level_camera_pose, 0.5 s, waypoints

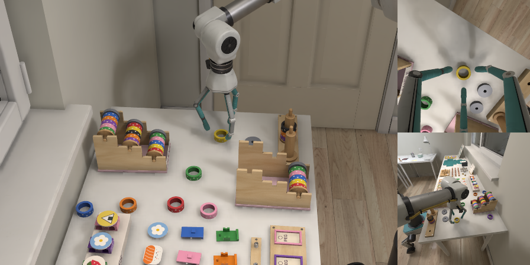R 42 1076 1310, 1 100 -1, 99 -1 -13, 66, tips 0 -40 200, 34 19 199, -34 20 200. Base. Camera 1115, -1 64 77, 100 2 0
R510769578501600499599499487066t500500500i500500500m500500500 B500500500

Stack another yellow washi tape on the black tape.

R510771578500600500599500487066t500501500
